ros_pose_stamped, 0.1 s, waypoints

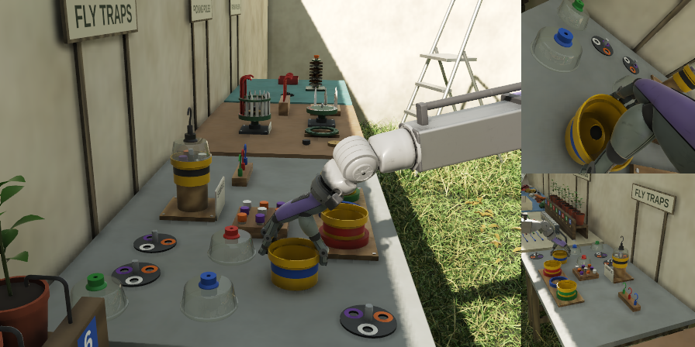R 806 116 54, 0 0 -100, 94 -34 0, 93, tips 15 -16 119, 21 105 118, 4 99 123, -12 94 119, -28 99 99. Base. Camera 833 1066 521, 3 -95 -30, -100 -4 0
pose: {position: {x: 0.8056, y: 0.1162, z: 0.0538}, orientation: {x: 0.819, y: 0.574, z: 0.000, w: 0.000}}
gripper: {position: 0.0931}
thumb: {thumb_x: 0.0150, thumb_y: -0.0159, thumb_z: 0.1189}
index: {index_x: 0.0215, index_y: 0.1051, index_z: 0.1184}
middle: {middle_x: 0.0040, middle_y: 0.0987, middle_z: 0.1231}
ring: {ring_x: -0.0125, ring_y: 0.0941, ring_z: 0.1195}
little: {little_x: -0.0282, little_y: 0.0994, little_z: 0.0995}
base: {forward: 0.0000, left: 0.0000, turn_left: 0.000}

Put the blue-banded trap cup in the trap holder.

pose: {position: {x: 0.8052, y: 0.1163, z: 0.0537}, orientation: {x: 0.819, y: 0.574, z: 0.000, w: 0.000}}
gripper: {position: 0.0846}
thumb: {thumb_x: 0.0150, thumb_y: 0.0021, thumb_z: 0.1229}
index: {index_x: 0.0205, index_y: 0.0942, index_z: 0.1224}
middle: {middle_x: 0.0039, middle_y: 0.0924, middle_z: 0.1239}
ring: {ring_x: -0.0125, ring_y: 0.0969, ring_z: 0.1195}
little: {little_x: -0.0282, little_y: 0.0958, little_z: 0.1013}
base: {forward: -0.0007, left: 0.0006, turn_left: 0.000}
